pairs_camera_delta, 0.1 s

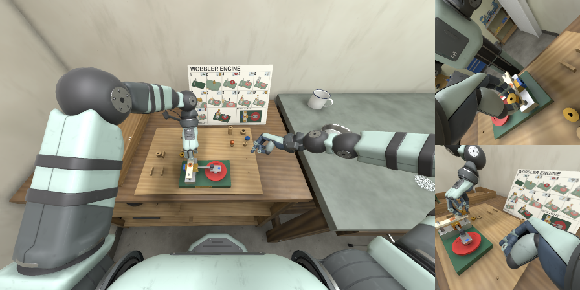R 137 24 553, -67 62 40, -35 -75 57, 0, tips 18 37 68, 14 41 105, 5 37 62, -9 34 56. L -108 34 577, -1 60 80, -12 -80 59, 17, tips 12 -24 104, 20 -53 105, 6 -53 106, -8 -36 47. Base. Head 0 53. Camera 596, 0 -60 -80

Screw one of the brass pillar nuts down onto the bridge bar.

R: position x=+0 y=+0 z=+0 thumb thumb_x=+0 thumb_y=+0 thumb_z=+0 index index_x=+0 index_y=+0 index_z=+0 middle middle_x=+0 middle_y=+0 middle_z=+0 ring ring_x=+0 ring_y=+0 ring_z=+0 | L: position x=-2 y=+1 z=+0 rotation rx=+0.0 ry=+3.7 rz=+5.5 grip=-15 thumb thumb_x=+3 thumb_y=-13 thumb_z=-4 index index_x=-1 index_y=+7 index_z=-2 middle middle_x=+0 middle_y=+7 middle_z=-2 ring ring_x=+0 ring_y=+0 ring_z=+0 | base forward=+0 left=+0 turn_left=+0.0
